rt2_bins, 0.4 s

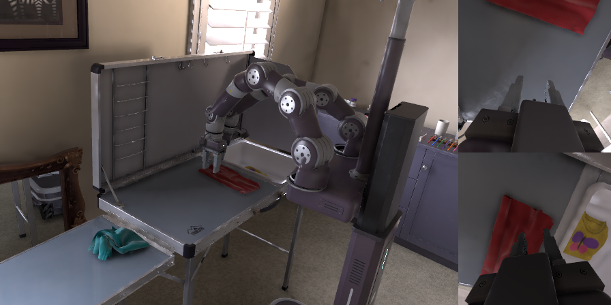R 601 -107 866, 12 5 -99, 47 -88 1, 33. L 493 118 911, -1 1 -100, -100 2 1, 44. Base. Camera -364 1322 1580, 50 -78 -37, -81 -58 11

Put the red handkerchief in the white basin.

0 109 118 131 126 134 181 149 132 114 123 128 127 130 128 128 128 128
